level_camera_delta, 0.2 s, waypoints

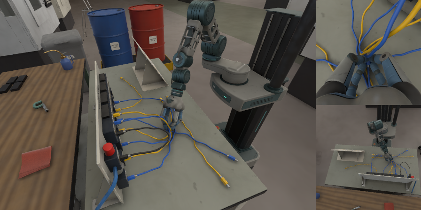R 19 595 529, -28 78 -56, -39 44 81, 11, tips 0 -10 158, 13 0 158, 0 20 158, -21 0 158. Base. Camera 632, -4 65 76, 100 6 0

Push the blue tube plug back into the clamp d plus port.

R500499500500500500495t500505500i495500500m500500500r499500500 B500500500
